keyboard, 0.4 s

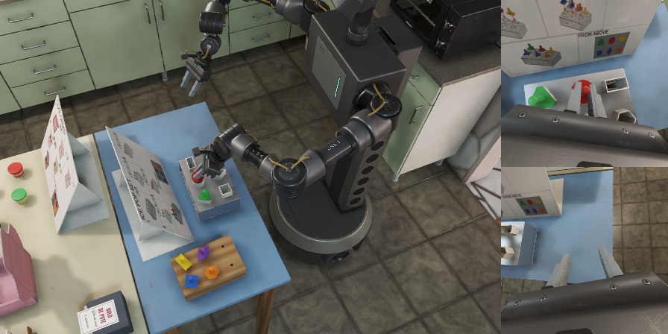R -227 1316 1308, -47 81 -35, -59 0 80, 52. L -168 1371 934, -57 82 -1, 0 1 100, 13. Camera 1501, 2 82 58, 100 -2 0

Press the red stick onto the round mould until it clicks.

L> f15 x7
